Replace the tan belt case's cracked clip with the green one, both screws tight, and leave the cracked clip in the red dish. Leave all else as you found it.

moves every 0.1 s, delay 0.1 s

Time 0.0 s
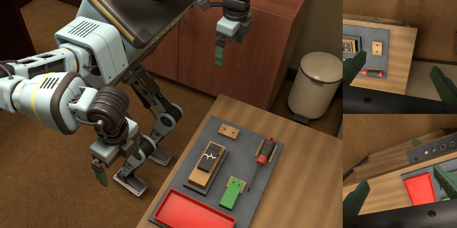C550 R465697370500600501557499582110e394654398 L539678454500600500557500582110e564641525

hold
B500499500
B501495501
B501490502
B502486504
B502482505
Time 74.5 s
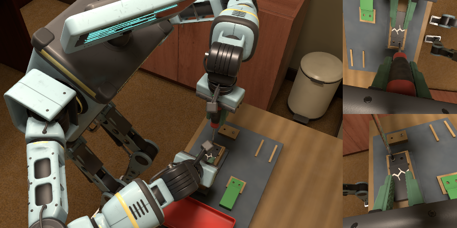C550 R522725394538561569588500452020e432696320 L527695405500600500411500545029e545652479

L499504499501439500500e493486502
L500504499501440500500e492486501
L500504499501440500500
L500504499501439500500
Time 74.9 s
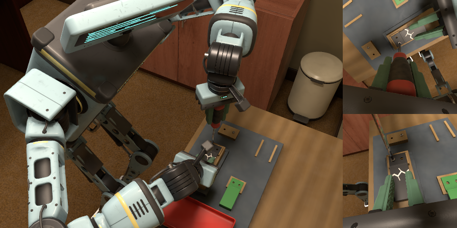C550 R522725394538561569588500452020e432695321 L527695405500600500409499458029e542645481

L500504499501440500500
L500504499501440500500
L500504499501440500500e487484500
L500504499501440500500
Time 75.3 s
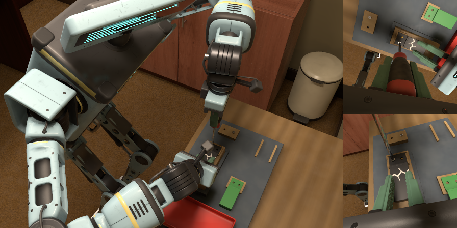C550 R522725394538561569588500452020e432695320 L527694405500600500476500403029e538639481

L500504499501439500500
L500504499501440500500
L500504499501441500500
L500500499501457500500
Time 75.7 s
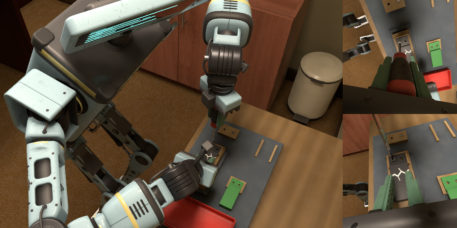C550 R522725394538561569588500452020e432696320 L527694405500600500561500421029e532632481

L500495499
L500493500500508500500e508506501
L500496500500527500500
L501500500500542500500
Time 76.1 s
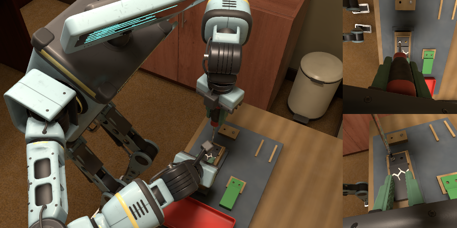C550 R522725394538561569588500452020e432695320 L527693404500600500572500430029e530631481

L500500500500553500500
L499499500500558501500
L500500501500559501500
L500500501499559500500e511514500
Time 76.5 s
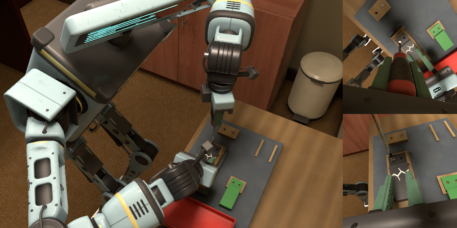C550 R522725394538561569588500452020e432695320 L527693405500600501500501400029e536637481

L500500501499560500500
L500499500500560500500
L500500500500559500500e508514498
L500500501500559500500
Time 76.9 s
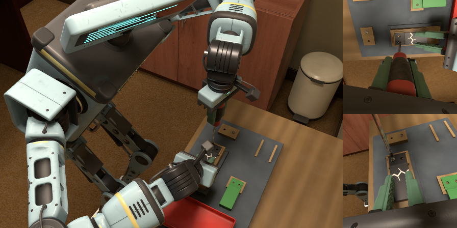C550 R522725394538561569588500452020e432695320 L527692405500600500422500438029e541644480

L501500501500560501500
L501500500500559501500e506513498
L501500500500559500500
L501500500500559500500
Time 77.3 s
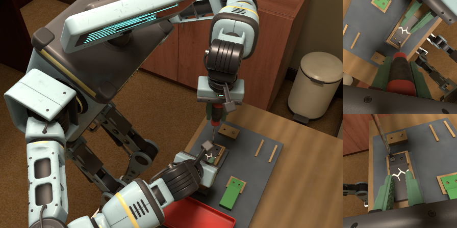C550 R522725394538561569588500452020e432695320 L527692405500600500402500522029e544650479

L500500499500560500500
L500500500500560500500e503510497
L500500500500560501500
L501500499500559501500
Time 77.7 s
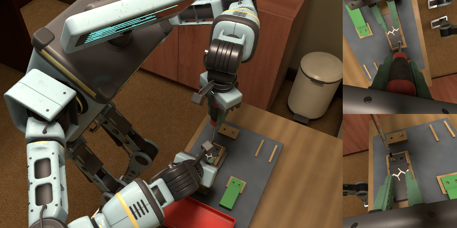C550 R522725394538561569588500452020e432695320 L527692405500600500456500590029e546655477

L501500499500559500500e502509497
L501500499499559500500
L500500500500559500500
L500500500500542500500
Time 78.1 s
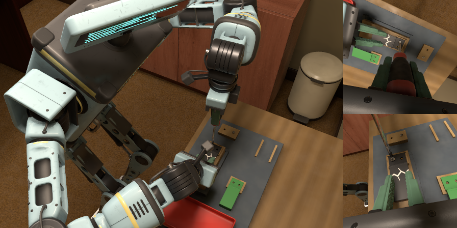C550 R522725394538561569588500452020e432695320 L527692405500600500543500590029e547660476

L500500500500518500500
hold
hold
L500506499e500497502
